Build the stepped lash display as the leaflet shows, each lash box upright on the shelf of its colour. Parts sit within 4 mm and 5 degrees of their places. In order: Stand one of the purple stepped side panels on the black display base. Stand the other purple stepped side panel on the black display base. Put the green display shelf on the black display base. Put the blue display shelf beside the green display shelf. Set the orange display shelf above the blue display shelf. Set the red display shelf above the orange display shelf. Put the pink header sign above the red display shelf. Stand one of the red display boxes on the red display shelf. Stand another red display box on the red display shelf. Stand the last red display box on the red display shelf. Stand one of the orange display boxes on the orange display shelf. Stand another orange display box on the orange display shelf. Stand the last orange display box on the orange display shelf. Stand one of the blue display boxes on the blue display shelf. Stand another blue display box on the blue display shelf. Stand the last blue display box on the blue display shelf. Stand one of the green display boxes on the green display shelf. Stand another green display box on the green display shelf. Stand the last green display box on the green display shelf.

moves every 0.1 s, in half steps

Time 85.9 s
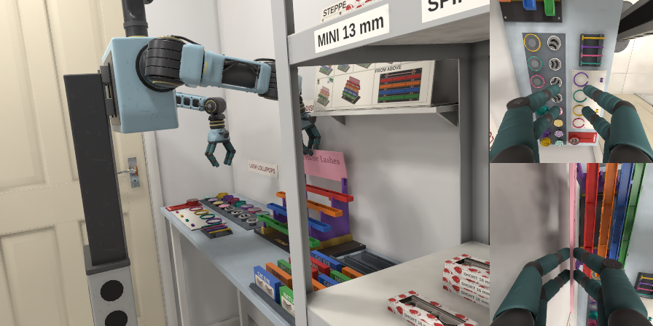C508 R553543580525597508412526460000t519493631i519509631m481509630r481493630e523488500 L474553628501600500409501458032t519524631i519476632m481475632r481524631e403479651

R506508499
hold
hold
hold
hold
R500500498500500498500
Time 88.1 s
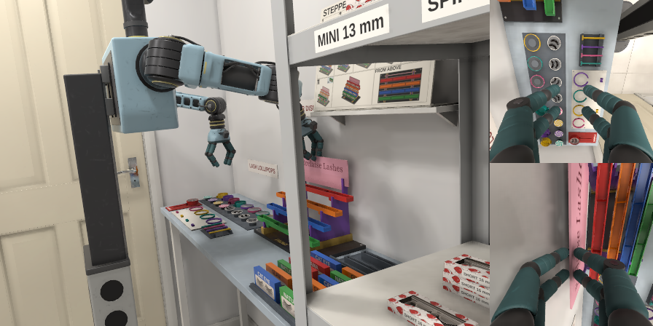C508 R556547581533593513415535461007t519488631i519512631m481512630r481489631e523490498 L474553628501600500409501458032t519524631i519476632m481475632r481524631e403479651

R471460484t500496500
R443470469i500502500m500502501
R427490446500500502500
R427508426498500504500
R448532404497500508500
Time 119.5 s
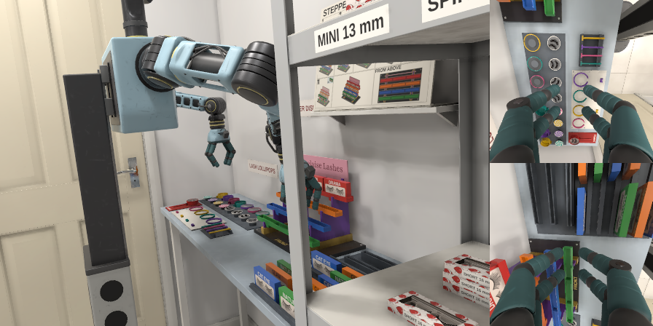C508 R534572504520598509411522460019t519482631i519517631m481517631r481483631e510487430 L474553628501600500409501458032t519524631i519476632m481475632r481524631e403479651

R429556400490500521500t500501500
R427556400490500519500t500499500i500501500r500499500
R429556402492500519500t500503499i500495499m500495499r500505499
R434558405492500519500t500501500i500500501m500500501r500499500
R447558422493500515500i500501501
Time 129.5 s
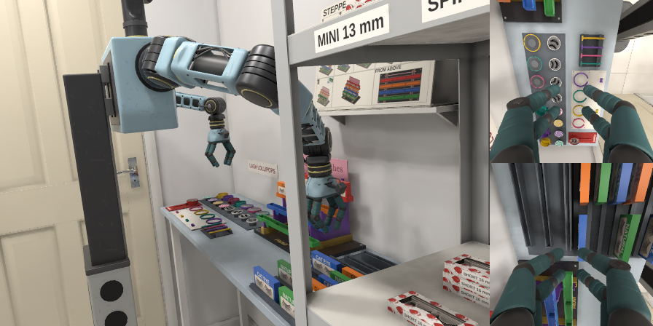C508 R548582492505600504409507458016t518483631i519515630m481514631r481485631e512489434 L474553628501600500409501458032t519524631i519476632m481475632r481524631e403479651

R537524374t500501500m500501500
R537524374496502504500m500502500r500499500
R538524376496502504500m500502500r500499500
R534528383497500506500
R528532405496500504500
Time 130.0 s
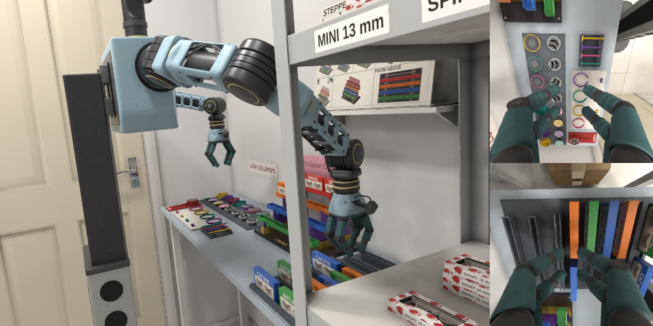C508 R556588466501600501409501459016t518483631i519516631m481516631r481484631e507487428 L474553627501600500409501458032t519524631i519476632m481475632r481524631e403479651

R520538430496500502500
R511536463
R503530484498500500500
R500518498
hold
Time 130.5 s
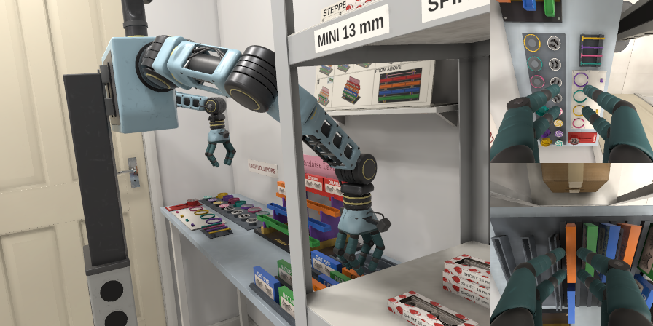C508 R558595459500600500409500459016t518483631i519516631m481516631r481484631e508490429 L474553628501600500409501458032t519524631i519476632m481475632r481524631e403479651

hold
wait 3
R498498502
hold
R496498502
hold
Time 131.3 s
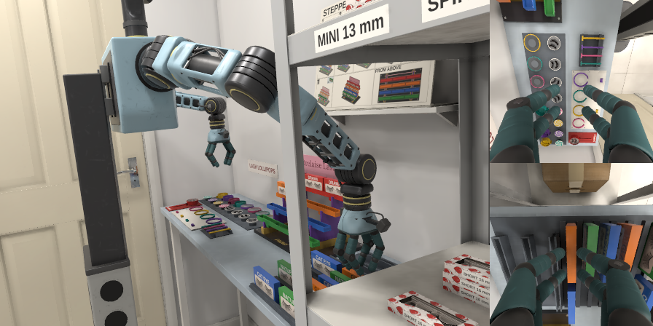C508 R558595460500600500409500459016t518483631i519516631m481516631r481484631e508490429 L474553628501600500409501458032t519524631i519476632m481475632r481524631e403479651

hold
R498500500
hold
R498508500
R498522500500502500500
R498534500
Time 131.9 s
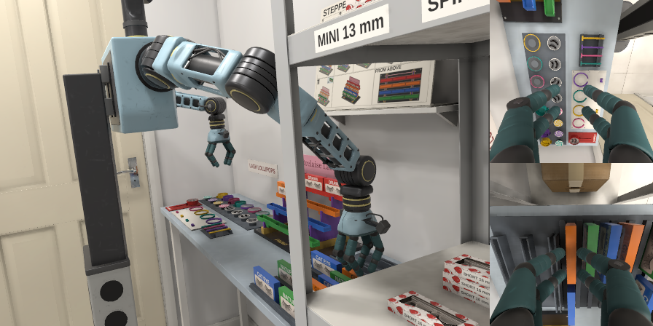C508 R558595460500600500409500459016t518483631i519516631m481516631r481484631e508491430 L474553628501600500409501458032t519524631i519476632m481475632r481524631e403479651

R500534500
R498526498t500505500i500496500m500496500r500504500
R498514498
R498506500t500503500
R498504500t500503498i500495498m500495498r500504498
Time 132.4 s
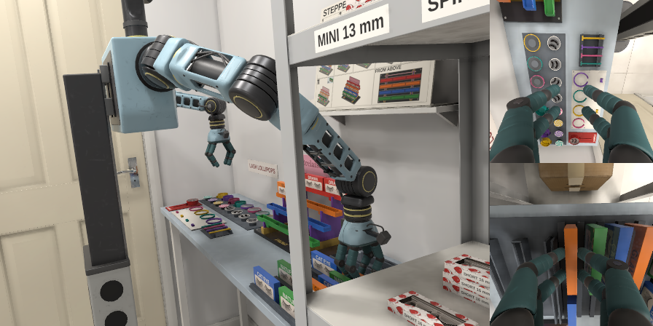C508 R558601460500600500409500459013t518485632i519515631m481515631r481485631e509494432 L474553628501600500409501458032t519524631i519476632m481475632r481524631e403479651

R498492500t500507496i500489495m500489495r500510495
R498468500t500511495i500484493m500484493r500515493
R498438500t500510496
R498414500
R493406513m500486494
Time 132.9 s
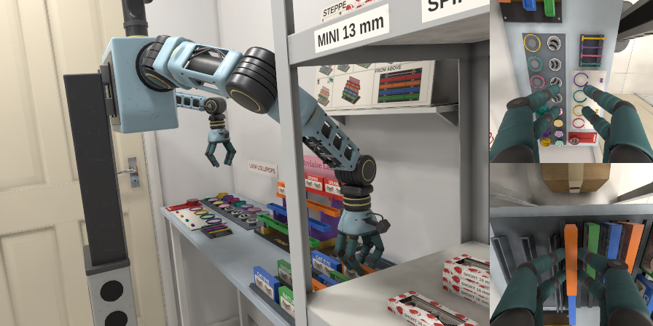C508 R558593460500600500409500459011t518486630i519514630m481514630r481486630e507489429 L474553627500600500409501458032t519524631i519476632m481475632r481524631e403479651

R487410537502500498500
R480426570502500496500
R470446601503500494500
R466462621503500492500e520498518
R463468630505500492500e529504530
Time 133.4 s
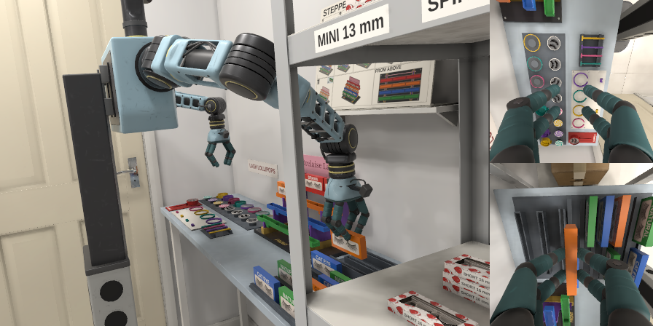C508 R554578475504600501409504460011t518486630i519514630m481514630r481486630e506485426 L474553627501600500409501458032t519524631i519476632m481475632r481524631e403479651

R463470630505498492500
R461472630505498492500
R463472630505498492500
R463472630505500492500
R463470630505500492500
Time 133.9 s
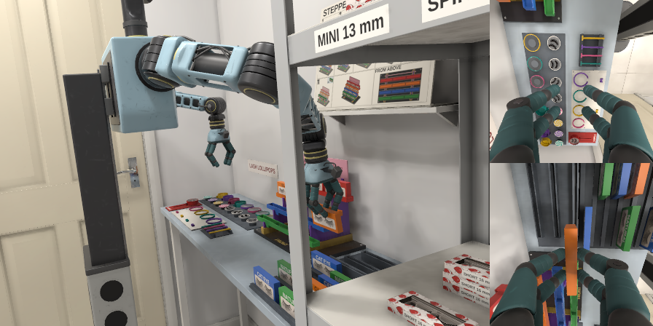C508 R547572504511599504410512459011t518486630i519514630m481514630r481486630e514488436 L474553628501600500409501458032t519524631i519476632m481475632r481524631e403478651

R463472630505500492500
R461472630505500492500e541516585
R463470630505500492500
R463470628505498492500
R465470629505498492500
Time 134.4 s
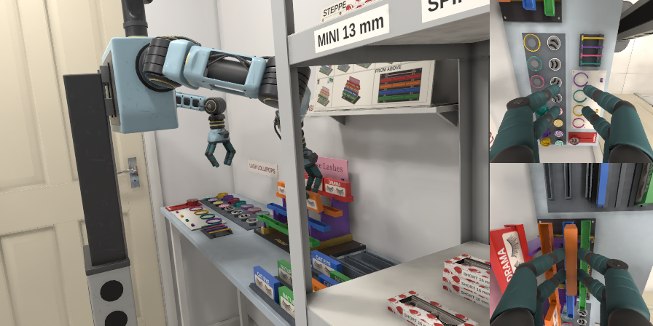C508 R540566532517598507410519460011t518486630i519514630m481514630r481486630e523492454 L474553628501600500409501458032t519524631i519476632m481475632r481524631e403479651

R473476629505498492500
R489480629505500492500
R506492616
R520508593
R521520560
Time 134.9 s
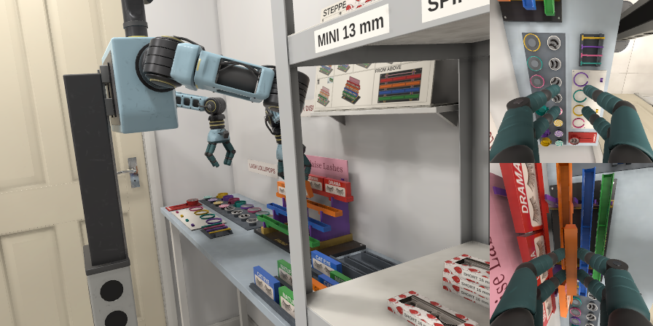C508 R539563559522597509412524460011t518486630i519514630m481514630r481486630e525495478 L473553628501600500409501458032t519524631i519476632m481475632r481524631e403479651

R515526529
R507522507
R502514496
hold
hold
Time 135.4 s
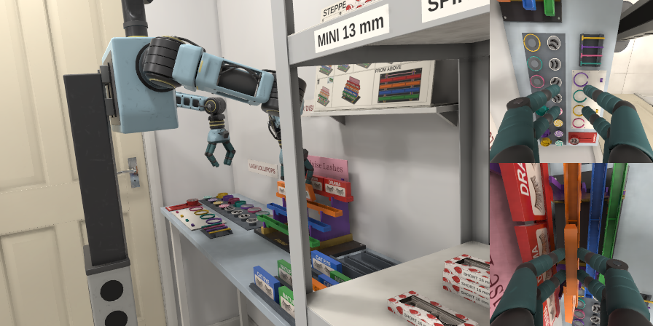C508 R541567563522597510412524460011t518486630i519514630m481514630r481486630e524497482 L473553628501600500409501458032t519524631i519476632m481475632r481524631e403479651

R500500498
hold
R500504498
R500512496
R500518496
R500522496
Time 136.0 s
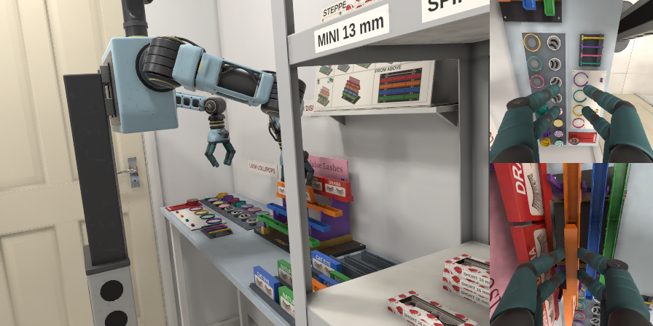C508 R541569563522597510412524460011t518486630i519514630m481514630r481486630e524498483 L473553628501600500409501458032t519524631i519476632m481475632r481524631e403479651

R500516496
R500510496
hold
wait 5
R500498496
hold
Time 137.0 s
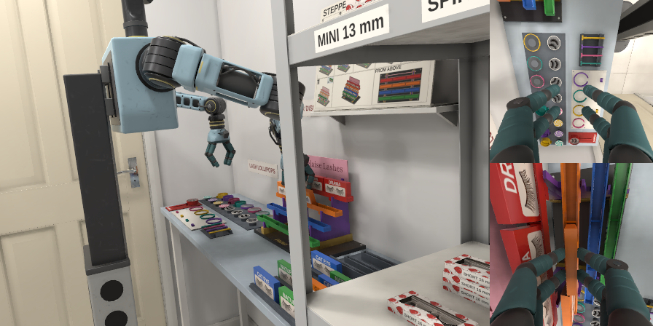C508 R542572562522597510412524460011t518486630i519514630m481514630r481486630e524499483 L473553628501600500409501458032t519524631i519476632m481475632r481524631e403479651

hold
Rt500508497i500485493m500485493
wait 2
Rt500504498i500492497m500493497r500507497
R500498496t500501500i500501500m500501500r500501500
R500496496t500498500i500503500m500502500r500498500
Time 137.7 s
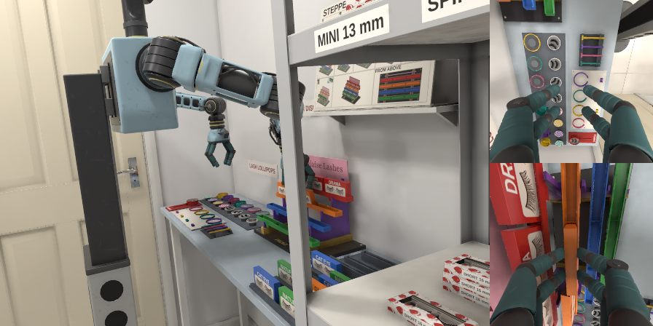C508 R542572562522597510412524460012t518485630i519514630m481514630r481486630e524499483 L473553628501600500409501458032t519524631i519476632m481475632r481524631e403479651

R498492496t500496500i500504500m500504500r500496500
R498478496i500503500
R493462493
R473460470t500498500i500502500m500502500r500498500
R453468442e509482445
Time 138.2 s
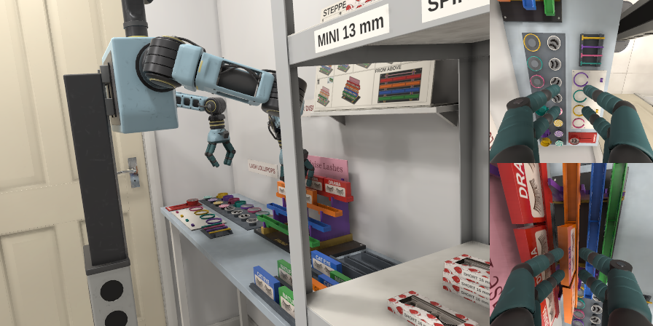C508 R540567561522597510412524460021t518481630i519518631m481518630r481482630e525497480 L473553628501600500409501458032t519524631i519476632m481475632r481524631e403479651

R452490410500500502500t500499501m500502501r500498501
R468508384499500506500i500499500m500500501r500500501
R487522371497500508500i500501501m500501501r500499501
R497528366495500508500t500501500i500499500m500499500r500501500
R501530365495500508500i500501501
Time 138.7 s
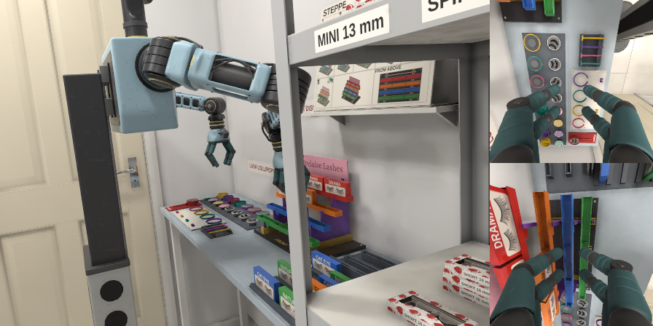C508 R534568538519598510411521459022t518480631i519519631m481520631r481481631e523495459 L473553628501600500409501458032t519524631i519476632m481475632r481524631e403479651

R503530365495500508500i500499500
R503530367495502508500
R503530367495502508500t500501500i500498500m500498500r500502500
R503530367495500508500i500499500m500499500r500501500
R503530367495500508500i500498500m500499500r500501500
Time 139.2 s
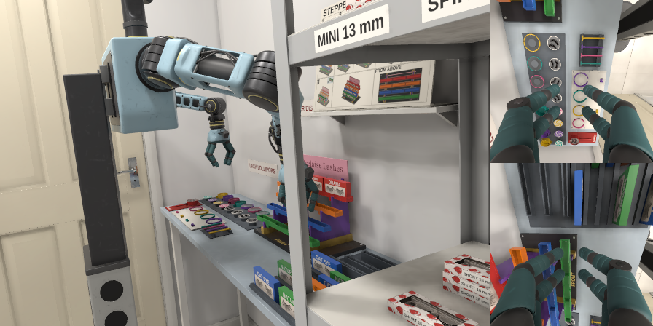C508 R534574510513599506410515459020t518482631i519518631m481518631r481482631e514490437 L473553628501600500409501458032t519524631i519476632m481475632r481524631e403479651

R503530367495500508500i500499500
R503530367495500508500t500501500i500498500m500498500r500502500
R503530367497500508500i500501500m500499500r500501500
R503530367497500508500i500499500m500499500r500501500
R503530367495500506500i500501500
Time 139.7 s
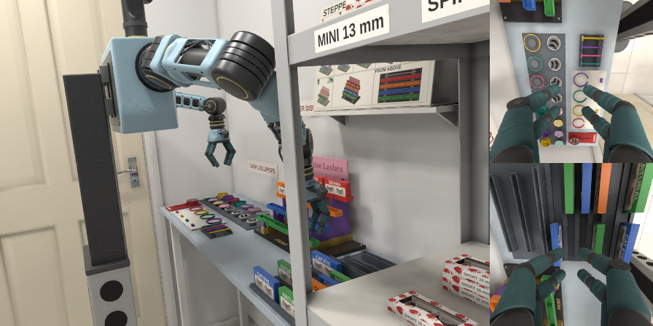C508 R535581481507600504409508459018t518483631i519517631m481517631r481483631e502484422 L474553628501600500409501458032t519524631i519476632m481475632r481524631e403479651

R503530369495500506500t500501500i500498500m500499500r500501500
R503530371495500506500i500499500
R504532377497500506500
R501536398497500506500
R501540424i500501500
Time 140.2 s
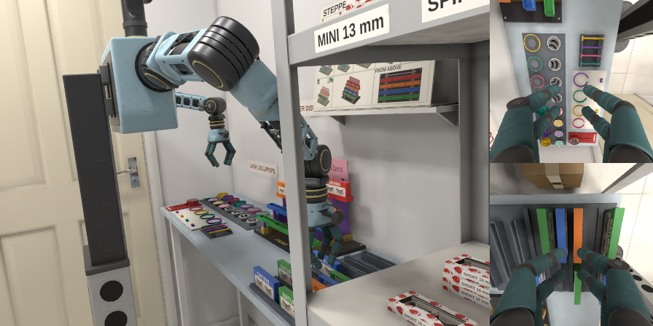C508 R535588454501600501409501458016t518484631i519516631m481516631r481484631e495479417 L474553627501600500409501458032t519524631i519476632m481475632r481524631e403479651

R500538458r500499500
R498532482
R498518496
hold
hold
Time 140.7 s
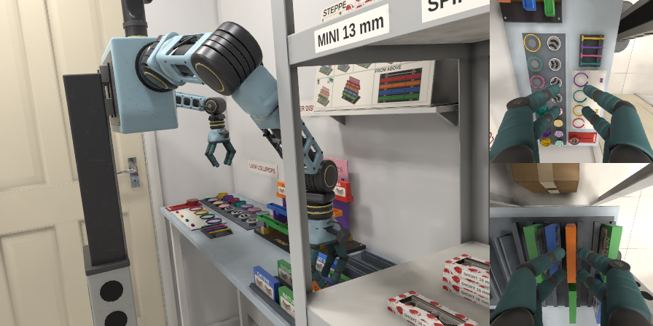C508 R535594449500600500409500459017t518484631i519517631m481516631r481483631e496481418 L474553628501600500409501458032t519524631i519476632m481475632r481524631e403479651

hold
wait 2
R498500502
R498500504
hold
hold
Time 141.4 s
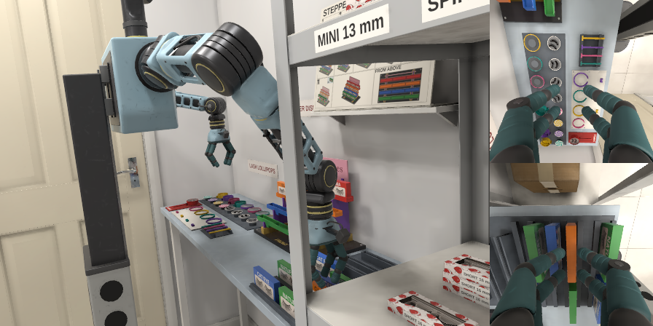C508 R535594449500600500409500458017t518484631i519517631m481516631r481483631e496481418 L474553627501600500409501458032t519524631i519476632m481475632r481524631e403479651

hold
R498510500500502500500
R498520502
R498530502
R498530500e517514515
R498526500
